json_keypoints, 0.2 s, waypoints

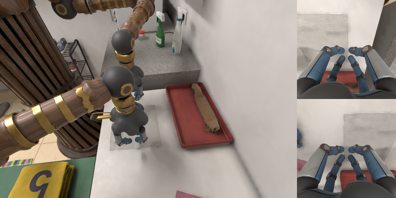R 664 -223 915, 0 0 -100, 34 94 0, 24, tips 0 -23 179, 21 1 178, 0 21 179, -20 0 179. L 571 -21 915, 0 -1 -100, -94 34 0, 23, tips 0 23 180, 21 0 180, 0 -20 178, -21 0 180. Base. Camera 834 -444 1419, -26 62 -74, 94 33 -5
{"right": {"points": [663.3, -222.8, 1034.8, 655.9, -243.8, 914.8, 671.2, -202.0, 914.8], "thumb": [0.0, -23.4, 178.8], "index": [20.9, 0.9, 178.5], "middle": [-0.5, 20.7, 178.9], "ring": [-20.3, -0.3, 178.6]}, "left": {"points": [571.7, -19.9, 1034.8, 550.9, -13.2, 914.8, 591.3, -27.9, 914.7], "thumb": [0.0, 23.0, 179.9], "index": [21.0, -0.3, 179.6], "middle": [-0.1, -19.7, 178.3], "ring": [-20.8, 0.0, 179.8]}, "base": [0.0, 0.0, 0.000]}

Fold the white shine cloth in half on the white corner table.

{"right": {"points": [652.1, -232.1, 1026.8, 640.6, -263.9, 906.8, 663.8, -200.4, 906.7], "thumb": [0.0, -33.4, 178.8], "index": [34.4, 1.1, 178.8], "middle": [-0.7, 33.8, 179.3], "ring": [-33.4, -0.7, 179.2]}, "left": {"points": [556.0, -24.2, 1027.1, 523.8, -13.3, 907.2, 587.0, -36.2, 907.0], "thumb": [0.0, 33.8, 179.1], "index": [33.7, -0.3, 178.4], "middle": [-0.1, -32.8, 178.7], "ring": [-33.7, 0.0, 178.5]}}
